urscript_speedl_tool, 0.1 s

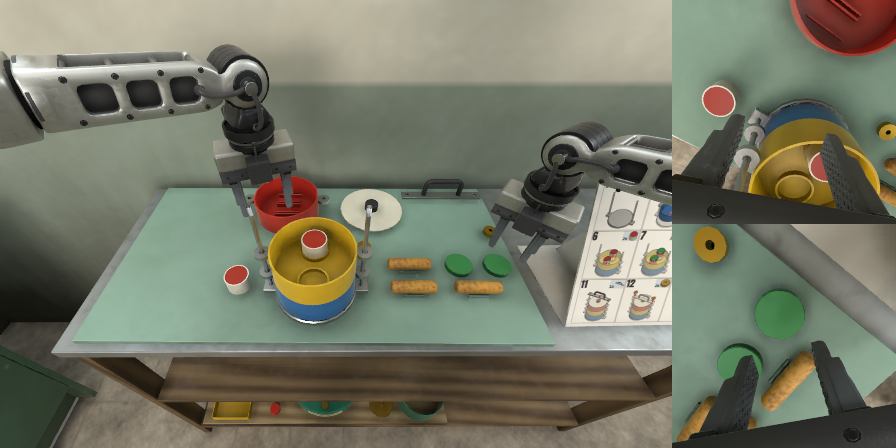R 324 424 349, 0 100 0, 77 0 -64, 45. L -120 343 380, 0 100 0, 95 0 33, 64. Base. Head 0 46. Camera 519, 0 72 69, 100 0 0

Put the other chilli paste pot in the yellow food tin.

speedl(in_tool([0.000, 0.000, 0.000, 0.00, 0.00, 0.00]), a=5) # right
rq_move(150) # right
speedl(in_tool([0.005, -0.165, 0.066, -0.01, -0.02, -0.68]), a=5) # left
rq_move(107) # left
set_base([0.000, 0.000, 0.00])
set_head([0.00, 0.00])
